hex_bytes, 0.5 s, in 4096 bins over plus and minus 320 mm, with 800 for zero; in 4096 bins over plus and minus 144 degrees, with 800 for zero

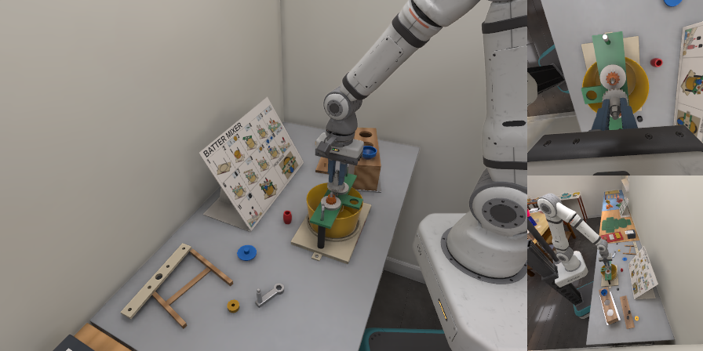R 161 561 720, 0 100 0, -86 0 51, 17. Base. Camera 741, -4 60 80, 100 7 0

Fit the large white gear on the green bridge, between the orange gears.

8007FF848800800807FFF800800800
